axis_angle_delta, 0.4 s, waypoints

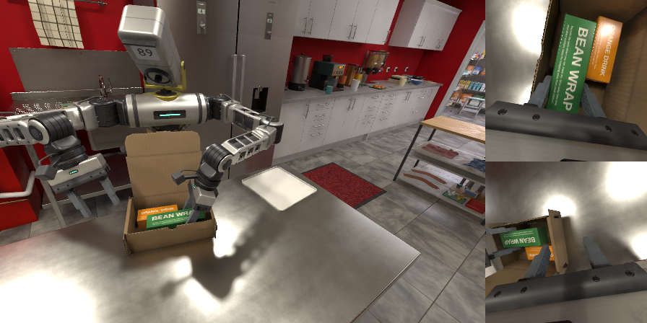R 449 -222 1091, 27 29 -92, 0 -95 -30, 60. L 483 -17 1020, -3 -42 -91, -100 8 0, 51. Base. Camera 979 -97 1495, -78 38 -49, 39 92 8

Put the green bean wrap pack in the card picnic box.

right position: 0.0 0.0 0.0
left position: -0.1 0.0 -1.3; rotation: -0.96 -0.29 -0.01 0.2; gripper: 4.0
base: 0.0 0.0 0.0
